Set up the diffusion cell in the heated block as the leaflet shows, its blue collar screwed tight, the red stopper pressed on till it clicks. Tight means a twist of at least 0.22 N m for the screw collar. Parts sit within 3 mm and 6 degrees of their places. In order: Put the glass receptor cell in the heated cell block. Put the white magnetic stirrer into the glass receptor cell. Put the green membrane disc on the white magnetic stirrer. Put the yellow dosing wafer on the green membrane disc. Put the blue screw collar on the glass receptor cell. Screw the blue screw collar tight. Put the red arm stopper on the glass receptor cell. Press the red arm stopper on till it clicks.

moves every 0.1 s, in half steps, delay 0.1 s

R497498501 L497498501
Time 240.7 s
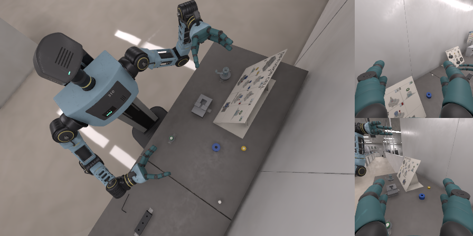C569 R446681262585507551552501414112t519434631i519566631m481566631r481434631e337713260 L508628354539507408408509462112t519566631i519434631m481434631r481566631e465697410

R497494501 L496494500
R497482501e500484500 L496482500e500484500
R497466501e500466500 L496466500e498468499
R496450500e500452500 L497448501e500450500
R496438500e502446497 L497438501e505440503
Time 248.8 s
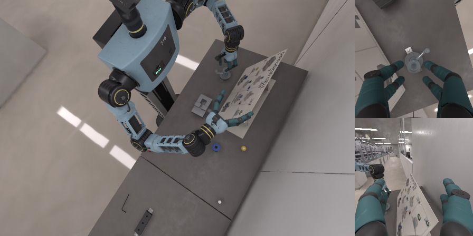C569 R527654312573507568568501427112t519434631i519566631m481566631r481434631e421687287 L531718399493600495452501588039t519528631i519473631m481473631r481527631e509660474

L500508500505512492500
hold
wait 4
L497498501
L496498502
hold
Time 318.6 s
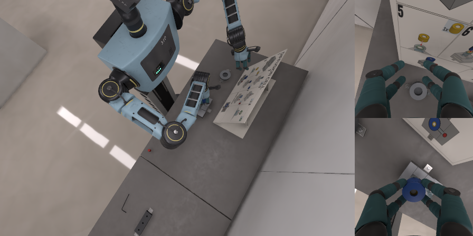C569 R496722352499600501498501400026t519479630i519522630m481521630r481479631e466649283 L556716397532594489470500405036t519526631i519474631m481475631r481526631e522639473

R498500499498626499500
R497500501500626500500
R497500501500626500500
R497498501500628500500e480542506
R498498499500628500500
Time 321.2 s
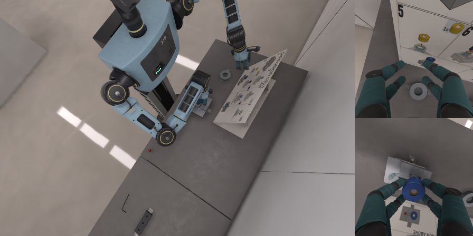C569 R496722352500600501518499598033t519475631i519525631m481524631r481475631e449678291 L556716397532594489470500405036t519526631i519474631m481475631r481526631e522639473

R498500499501382498500
R497500501501378498500
R496500500500378500500i500499500
R496498500500378500500
R497498498500378500500
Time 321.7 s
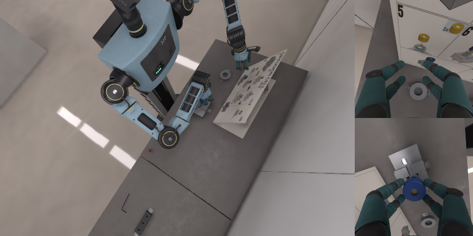C569 R496723352500600501433499574036t519474631i519526631m481526631r481474631e455670287 L556716397532594489470500405036t519526631i519474631m481475631r481526631e522640473

R498498499500376500500
R498498499501376498500
R498498499501378498500
R497498501501378498500
R497500501500378500500
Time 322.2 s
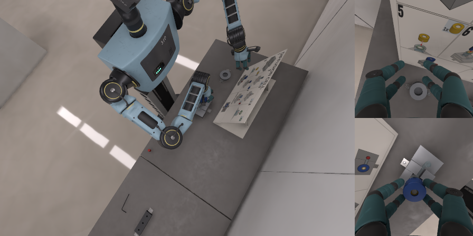C569 R496722351500600501401500487035t519474631i519526631m481526631r481474631e460662284 L556716397532594489470500405036t519526631i519474631m481475631r481526631e522639473

R498500499500376500500
R498498499500376500500
R498498499501378498500
R497498498501378498500
R496498500500378500500
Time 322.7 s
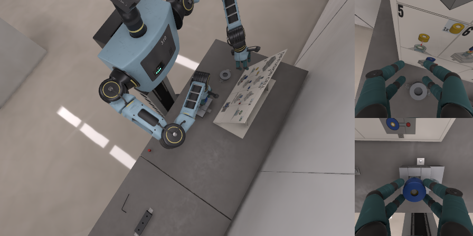C569 R496722352500600500455500411035t519474631i519525631m481526631r481474631e464654283 L556716397532594489470500405036t519526631i519474631m481475631r481526631e522639473

R497498501500376500500i500501500m500501500
R497500501500376500500t499499500r500499500
R498500499501378498500
R497500498501378498500
R498498499500378500500i500501500
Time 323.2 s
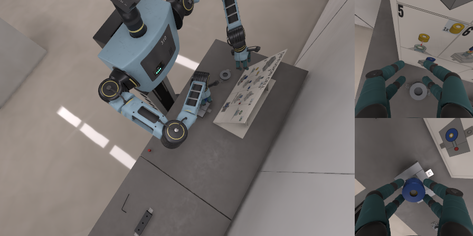C569 R496723352500600500548500412036t519473631i519526631m481526631r481473631e467647283 L556716397532594489470500405036t519526631i519474631m481475631r481526631e522639473

R498498499500376500500
R498498499500376500500
R498498499500378500500
R496498500500384500500t500504500i500496500m500496500r500505500
R497500501500422500500
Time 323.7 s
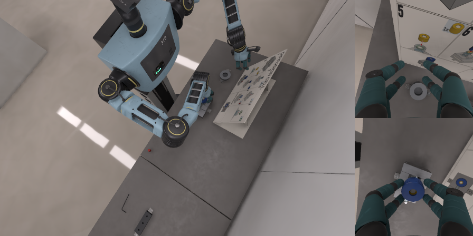C569 R496722351500600500599500490037t518473631i519527631m481526631r481473631e470641284 L556716397532594489470500405036t519526631i519474631m481475631r481526631e522639473

R498500499500470500500t500504500
R498500499500534500500t500504500i500496500m500496500r500499500
R498500499502584501500t500499500i500496500m500501500r500499500
R497500498502616501500t500501500i500499500m500498500r500503500
R497500498500626500500t500504499i500495499m500493499r500509498
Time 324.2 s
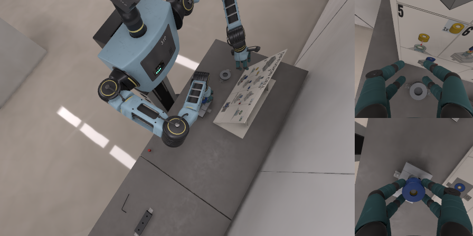C569 R496722352500600501598500483029t518476631i519522631m481524631r481475631e470640285 L556716397532594489470500405036t519526631i519474631m481475631r481526631e522639473

R496500500500626500500t500508498i500490497m500488497r500514496
R497500501500626500500t500508498i500488496m500487496r500514496
R497500501500626500500m500487496
R497498501500626500500
R497498501500626500500
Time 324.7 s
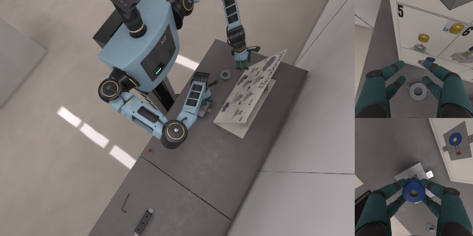C569 R496723352500600501539501408025t519479630i519521630m481522631r481477631e467646283 L556716397532594489470500405036t519526631i519474631m481475631r481526631e522639473

R497498501500626500500
R496500500499626502500
R498500499500626500500
R497500501500626500500
R497498501500626500500
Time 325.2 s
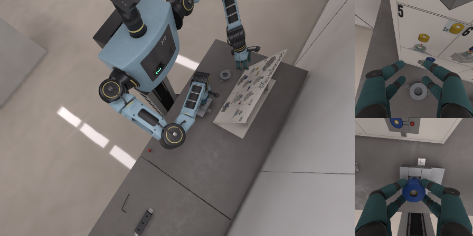C569 R496723351500600501444500417025t519479630i519520630m481522631r481477631e464653283 L556716397532594489470500405036t519526631i519474631m481475631r481526631e522639473

R497498501499626502500
R497500501500626500500
R498500499500626500500
R498500499500626500500
R497498501500626500500
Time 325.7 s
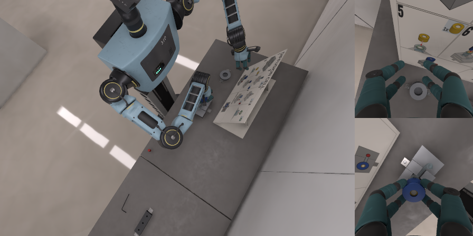C569 R496723351500600501400500501025t519479630i519520630m481522631r481477631e460661284 L556716397532594489470500405036t519526631i519474631m481475631r481526631e522639473

R497498501500620500500
R497498501500584500500
hold
hold
hold
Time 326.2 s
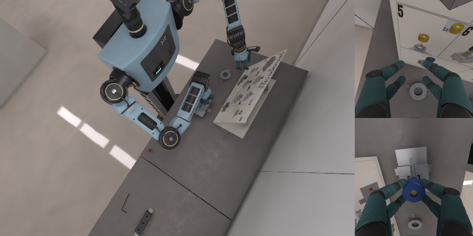C569 R496723351500600501422499562025t518479630i519520630m481522631r481478631e457667285 L556716397532594489470500405036t519526631i519474631m481475631r481526631e522639473

hold
R497500501500524500500
R497500501500544500500
R497498501500542500500
hold
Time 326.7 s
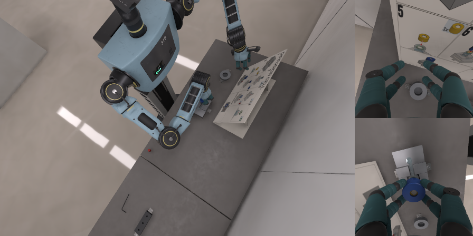C569 R496723352500600501432499573025t518479631i519520630m481522631r481478631e456668286 L556716397532594489470500405036t519526631i519474631m481475631r481526631e522639473

Ri500491497
hold
hold
R498498499500526500500
R498498499500546500500
R497500501500542500500
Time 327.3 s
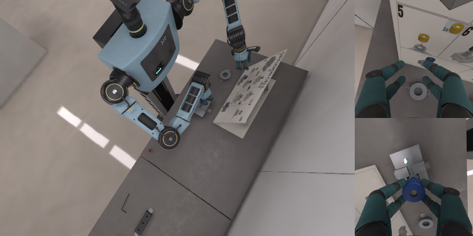C569 R496723351500600501438499579025t519479631i519520630m481522631r481478631e455669286 L556716397532594489470500405036t519526631i519474631m481475631r481526631e522639473

hold
R497498501498510499500
hold
hold
Rt500505498i500494499m500490497r500509497
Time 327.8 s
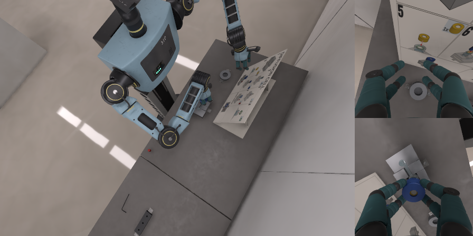C569 R496723352500600500453500588024t519479631i519519630m481522631r481478631e455671287 L556716397532594489470500405036t519526631i519474631m481475631r481526631e522639473

Rt500502499i500498499m500497499r500503499
Rt500499500i500501500m500501500r500499500
Rt500497500i500503500m500503500r500497500
Rt500497500i500503500m500504500r500496500
hold
Ri500502500m500501500
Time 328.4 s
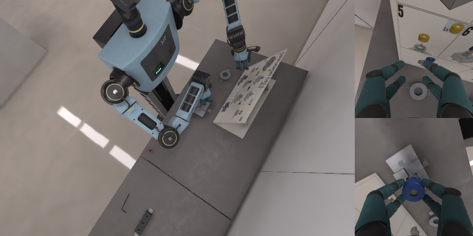C569 R496723352500600500454500589031t519475630i519523630m481526631r481475631e455671287 L556716397532594489470500405036t519526631i519474631m481475631r481526631e522639473

R498500499t500499500
R498498499
R498488499
R498476496500498500500
R500464478500492500500
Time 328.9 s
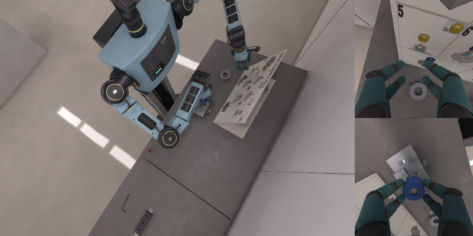C569 R496721352500600500454500589034t519474630i519524630m481527631r481474631e455671287 L556716397532594489470500405036t519526631i519474631m481475631r481526631e522639473

R500458455500484500500
R495466423500472500500i500501500
R485478400500464500500i500502500r500499500
R471490389500458500500t500499501i500502501m500501500
R459496389500456500500i500502501
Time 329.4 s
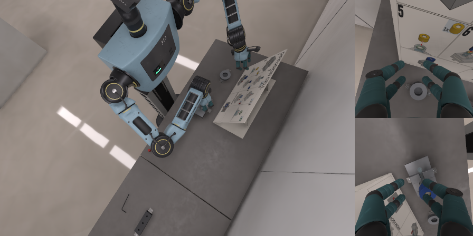C569 R495714337500600500439500579035t519474631i519525630m481526631r481473631e450665277 L556716397532594489469499405036t519526631i519474631m481475631r481526631e522639473

R449500394500456500500
R442504397499456502500
R435506401499456502500
R428508404499456502500
R422510410499456502500
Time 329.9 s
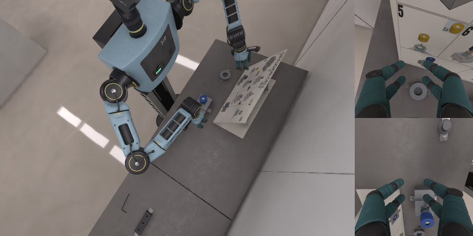C569 R483715313500600501415500553038t519473631i519527631m481527631r481473631e430656262 L556716397532594489470500405036t519526631i519474631m481475631r481526631e522639473

R417514414499456502500
R414516419500456500500
R409516423500458500500
R405516430500458500500
R402518435499456502500
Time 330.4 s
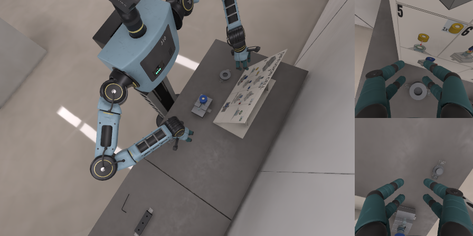C569 R464718295500600501402500521038t519473631i519527631m481527631r481473631e402645257 L556716396532594489469500405036t519526631i519474631m481475631r481526631e522639473

R399520443499456502500
R395522449499456502500
R391524459500456500500
R388524467498456499500
R387526480498456499500
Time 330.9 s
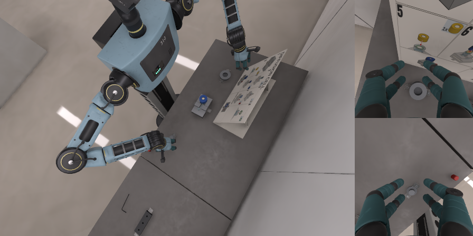C569 R440724282500600501401500487038t519473631i519527631m481527631r481473631e379631263 L556716396532594489470500405036t519526631i519474631m481475631r481526631e522640473

R385526491500456500500
R385528502500456500500e459444542
R388526512500458500500
R404524520500462500500
R421520523499470502500
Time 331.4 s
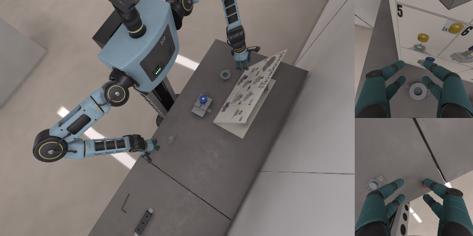C569 R415730282501600501411501454038t519473631i519527631m481527631r481473631e368617273 L556716396532594489470500405036t519526631i519474631m481475631r481526631e522640473

R444514521499478502500
R463510517500484500500
R481504511
R491502506
hold
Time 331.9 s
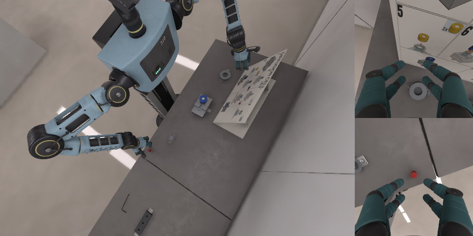C569 R405732285501600500419501442038t519473631i519527631m481527631r481473631e366612275 L556716396532594490470500405036t519526631i519474631m481475631r481526631e522640473

hold
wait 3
R499502502
hold
hold
R500500500
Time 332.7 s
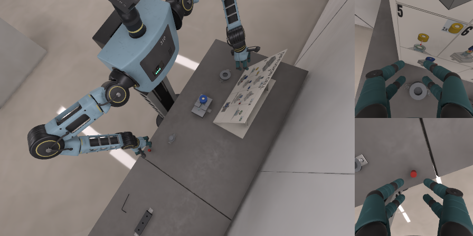C569 R405733285500600501419501442038t519473631i519527631m481527631r481473631e366613275 L556716396532594490470500405036t519526631i519474631m481475631r481526631e522640473

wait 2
R501512498499500502500t500504500i500496500m500496500r500504500
R502526497t500504499i500495499m500495499r500505499
R503534495t500503500i500497500m500496500r500503500
R502534497t500504499i500496499m500496499r500504499
R501530498t499500500i500501500m500501500r500499500
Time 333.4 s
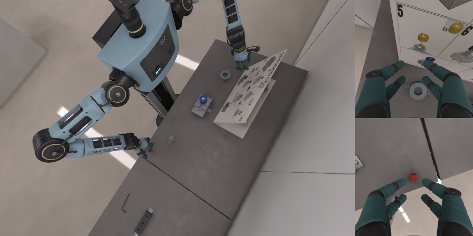C569 R406737285500600500419500442030t519477631i519523631m481523631r481477631e368616273 L556716396532594489470500405036t519526631i519474631m481475631r481526631e522640473

R500522500t500499500i500500501m500500501r500500501
R499514502i500501501
R499510502
hold
hold
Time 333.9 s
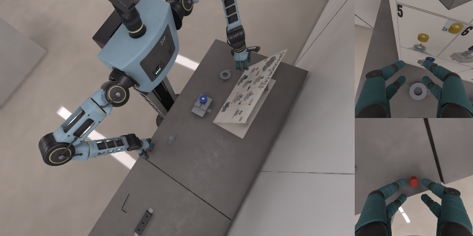C569 R406742285500600500419500442030t519476631i519523631m481523631r481477631e370621270 L556716396532594490470500405036t519526631i519474631m481475631r481526631e522640473

hold
Rt500511500i500489500m500489500r500511500
Rt500503499i500495498m500494498r500506498
Rt500503500i500496500m500495500r500505500
Rt500505500i500495500m500495500r500505500
Rt500504500i500496500
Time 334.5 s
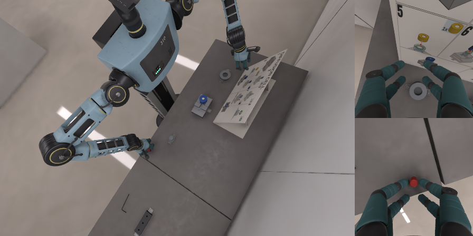C569 R406742285500600500419500442020t519481631i519517631m481516631r481483631e370621270 L556716396532594490470500405036t519526631i519474631m481475631r481526631e522640473

Rt500505500i500495500
Rt500502500i500497499m500497499r500504499
Rt500505498i500492497m500493497r500507497
Rt500508497i500487495m500489495r500512495
Rm500490495r500510495
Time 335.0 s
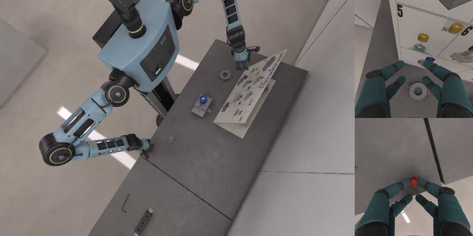C569 R406742285500600500419500442012t519486631i519514631m481509630r481491630e370621270 L556716396532594490470500405036t519526631i519474631m481475631r481526631e522640473

Rt500508497i500486495m500492497r500508497
hold
Ri500487495
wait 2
R499492502i500488495m500494497r500505497
R506484499500498500500i500489496m500495498
R533476485500486500500t500507498r500505498
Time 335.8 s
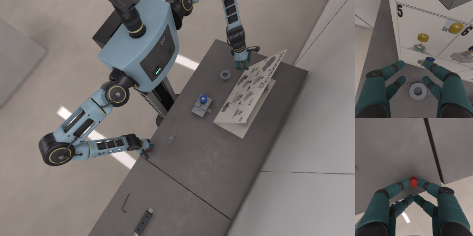C569 R406741285500600500419500442010t519486631i519513631m481506629r481494629e370621270 L556716396532594490470500405036t519526631i519474631m481475631r481526631e522640473

R567472469500472500500
R596470469500462500500r500505498
R608466476500458500500
R612466491500458500500t500506497i500490496m500496498r500504498
R612464503501458498500t500506498i500491497m500497499r500503499
